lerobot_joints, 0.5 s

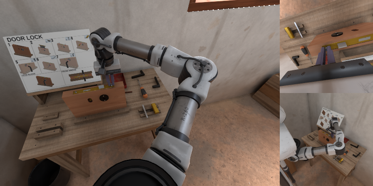R joints 41 102 -82 102 -77 95 -127, 728 98 220, 0 1 -100, -15 99 1, 8. Torso joints 687. Base. Camera 250 -7 639, 68 -6 -73, -9 -100 0
{"j1.pos": 40.8, "j2.pos": 101.5, "j3.pos": -82.4, "j4.pos": 101.6, "j5.pos": -77.2, "j6.pos": 94.5, "j7.pos": -126.7, "grip.pos": 7, "t1.pos": 687.1, "forward.pos": 0.0, "left.pos": 0.0, "turn_left.pos": 0.0}

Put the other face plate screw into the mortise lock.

{"j1.pos": 41.6, "j2.pos": 106.4, "j3.pos": -86.2, "j4.pos": 101.7, "j5.pos": -73.1, "j6.pos": 89.6, "j7.pos": -63.2, "grip.pos": 0, "t1.pos": 687.1, "forward.pos": 0.0, "left.pos": -0.2, "turn_left.pos": 0.0}
